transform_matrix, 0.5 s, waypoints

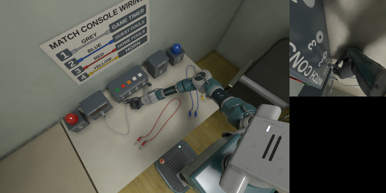R 614 87 40, 58 81 -2, -3 -1 -100, 3, tips 16 33 124, 16 57 126, 7 45 65, -10 42 57, -22 41 52. Base. Camera 213 169 1042, 33 -19 -92, -60 -80 -4
matrix: 0.815 -0.028 0.579 0.614 -0.579 -0.006 0.815 0.087 -0.019 -1.000 -0.021 0.040; gripper: 0.003; thumb: 0.016 0.033 0.124; index: 0.016 0.057 0.126; middle: 0.007 0.045 0.065; ring: -0.010 0.042 0.057; little: -0.022 0.041 0.052
base: 0.000 0.000 0.000

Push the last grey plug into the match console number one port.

matrix: 0.814 -0.028 0.580 0.618 -0.580 -0.007 0.814 0.087 -0.019 -1.000 -0.022 0.040; gripper: 0.000; thumb: 0.017 0.039 0.123; index: 0.017 0.052 0.124; middle: 0.007 0.045 0.064; little: -0.022 0.042 0.052
